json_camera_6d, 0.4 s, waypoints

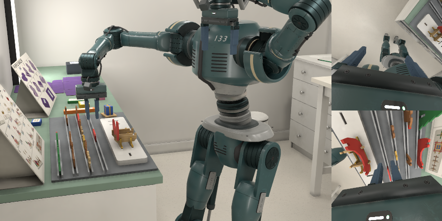R -279 20 1684, 2 96 27, -97 8 -25, 22. L 162 -190 1352, 1 96 28, -62 -21 75, 110. Base. Camera 620, -1 -96 -27
{"right": {"position": [-0.279, 0.020, 1.684], "rotation": [0.260, 0.256, -0.931, -0.965, 0.084, -0.247], "gripper": 0.022}, "left": {"position": [0.162, -0.190, 1.352], "rotation": [-0.781, 0.179, -0.599, -0.625, -0.209, 0.752], "gripper": 0.110}, "base": [0.000, 0.000, 0.000]}

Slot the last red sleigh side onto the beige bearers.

{"right": {"position": [-0.421, 0.058, 1.691], "rotation": [0.254, 0.257, -0.933, -0.967, 0.085, -0.240], "gripper": 0.022}, "left": {"position": [0.162, -0.190, 1.352], "rotation": [-0.781, 0.180, -0.599, -0.625, -0.209, 0.752], "gripper": 0.110}, "base": [0.000, 0.000, 0.000]}
